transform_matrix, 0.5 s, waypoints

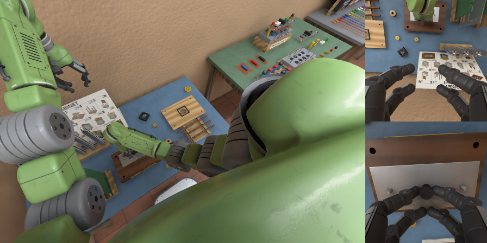R 458 68 852, 0 2 -100, 7 100 2, 16, tips 18 -15 146, 18 16 146, -18 8 143, -18 -7 143. L 627 82 1261, 0 0 -100, 0 100 0, 36, tips 18 26 146, 18 -26 146, -18 -26 146, -18 26 146. Base. Camera 89 -35 1669, 39 -27 -88, -56 -83 0
right matrix: -0.998 0.066 0.002 0.458 0.066 0.998 0.017 0.068 -0.001 0.017 -1.000 0.852; gripper: 0.016; thumb: 0.018 -0.015 0.146; index: 0.018 0.016 0.146; middle: -0.018 0.008 0.143; ring: -0.018 -0.007 0.143
left matrix: -1.000 0.005 0.003 0.627 0.005 1.000 0.003 0.082 -0.003 0.003 -1.000 1.261; gripper: 0.036; thumb: 0.018 0.026 0.146; index: 0.018 -0.026 0.146; middle: -0.018 -0.026 0.146; ring: -0.018 0.026 0.146
base: 0.000 0.000 0.000

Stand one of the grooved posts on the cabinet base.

right matrix: -0.998 0.066 0.003 0.458 0.066 0.998 0.017 0.068 -0.002 0.018 -1.000 0.853; gripper: 0.030; thumb: 0.018 -0.023 0.146; index: 0.018 0.024 0.146; middle: -0.018 0.021 0.145; ring: -0.018 -0.022 0.146
left matrix: -1.000 0.005 0.004 0.627 0.005 1.000 0.004 0.082 -0.004 0.004 -1.000 1.261
